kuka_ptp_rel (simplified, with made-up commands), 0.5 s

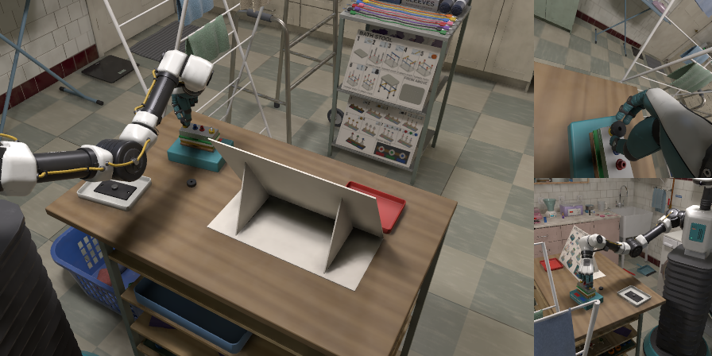R joints 53 26 64 45 -91 -44, 618 -380 132, 0 0 -100, 79 62 -1, 27, tips 17 26 124, 24 67 125, 6 68 125, -9 40 59, -21 40 53. Torso joints 360. Base. Camera -614 -804 993, 75 11 -65, 14 -99 -1

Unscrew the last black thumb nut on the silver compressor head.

PTP_REL {A1 -8.92, A2 -10.00, A3 14.64, A4 -40.59, A5 4.52, A6 55.03}
GRIP(31.0)
SET_thumb({thumb_x -1.3, thumb_y -1.3, thumb_z 0.2})
SET_index({index_x -0.1, index_y 1.5, index_z 0.1})
SET_middle({middle_x 0.0, middle_y 1.4, middle_z 0.0})
SET_ring({ring_x -0.9, ring_y 1.1, ring_z 5.8})
SET_little({little_x -0.3, little_y 0.0, little_z 3.4})
